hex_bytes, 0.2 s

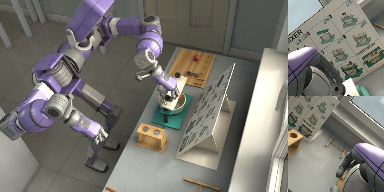R -278 1035 701, 0 100 0, 95 0 -30, 9, tips 18 29 106, 18 64 108, 7 43 74, -10 40 65. L 18 1094 950, 0 100 0, -92 0 38, 21, tips 14 -28 124, 24 -63 125, 6 -64 125, -11 -43 56. Base. Camera 1287, -6 75 66, 100 8 0

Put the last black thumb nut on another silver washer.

800800800800800800E7180080080080080080080080080080080080081781480C800800800F06800800800800800800800800800800800800800800800
